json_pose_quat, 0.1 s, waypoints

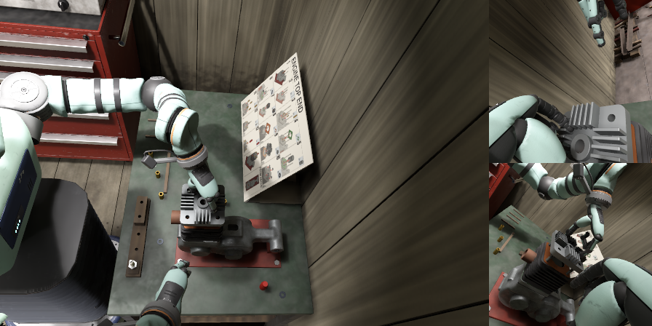R 476 -185 1081, 8 20 -98, 37 91 21, 49, tips 12 -3 105, 13 82 105, 6 37 62. L 520 1 1072, 0 1 -100, -70 71 1, 32, tips 14 -8 105, 13 -68 105, 6 -38 53. Base. Camera 512 -331 1797, 12 51 -85, 99 -2 13
{"right": {"position": [0.476, -0.185, 1.081], "rotation": [0.019, 0.190, 0.976, 0.104], "gripper": 0.049, "thumb": [0.012, -0.003, 0.105], "index": [0.013, 0.082, 0.105], "middle": [0.006, 0.037, 0.062]}, "left": {"position": [0.520, 0.001, 1.072], "rotation": [0.002, -0.378, 0.926, 0.006], "gripper": 0.032, "thumb": [0.014, -0.008, 0.105], "index": [0.013, -0.068, 0.105], "middle": [0.006, -0.038, 0.053]}, "base": [0.000, 0.000, 0.000]}

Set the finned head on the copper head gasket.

{"right": {"position": [0.475, -0.185, 1.081], "thumb": [0.013, -0.003, 0.105], "middle": [0.005, 0.036, 0.063]}, "left": {"position": [0.520, 0.001, 1.065], "gripper": 0.017, "thumb": [0.013, -0.034, 0.100], "index": [0.016, -0.043, 0.100], "middle": [0.005, -0.037, 0.053]}}
